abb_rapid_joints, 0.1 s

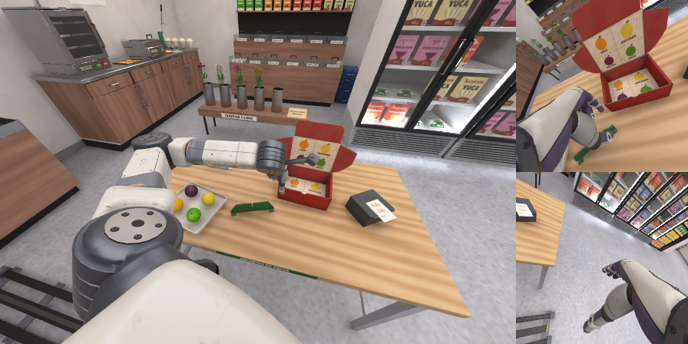R joints 12 141 -32 114 -34 28 164, 426 -485 349, 0 0 -100, 100 0 0, 96, tips 15 -12 123, 21 106 124, 4 106 125, -13 107 122, -28 104 102. L joints 61 67 -65 131 45 -92 99, 480 281 178, 6 -15 -99, -80 -60 4, 25, tips 15 -19 124, 15 -75 125, 6 -43 74, -10 -40 66, -22 -39 60. Torso joints 671. Base. Head 43 42. Camera 111 57 629, 54 50 -67, 68 -73 0
T_ROB_R: MoveAbsJ [12.4,141.5,-31.6,113.5,-33.9,28.2,164.4], vmax, fine, tool0;
T_ROB_R: g_MoveTo 96.0;
T_ROB_R: Set_thumb [15.0,-12.0,123.1];
T_ROB_R: Set_index [21.1,105.6,124.2];
T_ROB_R: Set_middle [4.0,106.3,125.3];
T_ROB_R: Set_ring [-12.5,106.7,121.6];
T_ROB_R: Set_little [-28.1,104.4,102.2];
T_ROB_L: MoveAbsJ [60.5,66.6,-64.8,131.1,44.6,-92.3,98.9], vmax, fine, tool0;
T_ROB_L: g_MoveTo 25.5;
T_ROB_L: Set_thumb [14.6,-18.9,124.3];
T_ROB_L: Set_index [15.3,-75.3,125.4];
T_ROB_L: Set_middle [6.2,-43.5,74.0];
T_ROB_L: Set_ring [-10.1,-40.4,66.1];
T_ROB_L: Set_little [-21.6,-39.1,59.6];
Set_torso [671.2];
Set_base [0.0,0.0,0.0];
Set_head [42.9,42.4];

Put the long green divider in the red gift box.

T_ROB_R: MoveAbsJ [12.3,141.5,-31.6,113.5,-33.9,28.2,164.4], vmax, fine, tool0;
T_ROB_L: MoveAbsJ [53.8,73.9,-65.9,133.2,39.7,-88.0,107.2], vmax, fine, tool0;
T_ROB_L: g_MoveTo 26.0;
T_ROB_L: Set_thumb [14.7,-18.5,124.3];
T_ROB_L: Set_index [15.2,-75.8,125.6];
T_ROB_L: Set_middle [6.1,-43.6,73.9];
T_ROB_L: Set_ring [-10.1,-40.5,66.2];
T_ROB_L: Set_little [-21.3,-39.1,59.7];
Set_base [-0.1,0.1,0.0];
